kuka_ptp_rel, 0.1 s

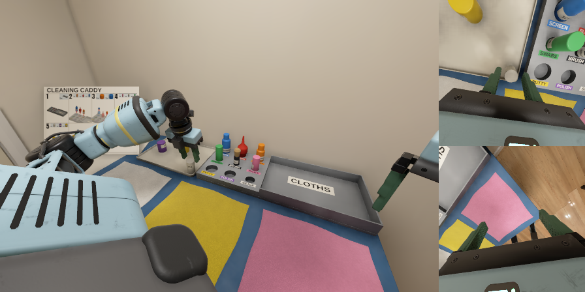R joints 149 7 -92 77 -65 97 -109, 498 19 203, 0 0 -100, 0 -100 0, 110. L joints -3 79 52 114 79 -100 44, 396 552 68, 19 11 -98, 49 -87 0, 44. Torso joints 332. Base. Head 55 30. Camera 190 74 408, 50 71 -50, 82 -57 0

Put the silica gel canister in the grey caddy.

L: PTP_REL {A1 -0.31, A2 -0.31, A3 -0.96, A4 0.13, A5 -0.64, A6 1.09, A7 0.05}
